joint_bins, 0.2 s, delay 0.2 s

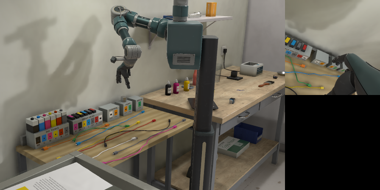R joints 105 19 -122 135 -101 100 -10, 342 -96 272, -7 -7 -99, 55 -84 3, 96, tips 15 -12 123, 23 106 124, 6 106 125, -10 40 66, -22 39 60. Torso joints 901. Base. Camera 145 1665 746, 5 -96 -29, -100 -6 2

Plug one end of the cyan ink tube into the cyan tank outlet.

128 128 128 128 128 128 128 255 128 128 128 128 128 128 128 128 128 128 128 128 128 128 128 128 133 128 129
